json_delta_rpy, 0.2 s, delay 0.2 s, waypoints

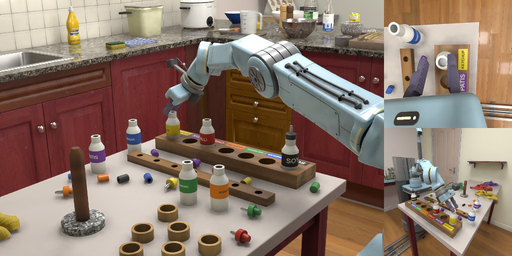R 843 -269 123, 63 8 -77, 16 -99 3, 35. Camera -103 737 506, 63 -71 -31, -76 -65 -3

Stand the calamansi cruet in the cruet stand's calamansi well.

{"arm": {"position": {"x": -65.5, "y": 59.5, "z": 18.3}, "rotation": {"roll": -5.0, "pitch": 7.8, "yaw": 5.9}}}
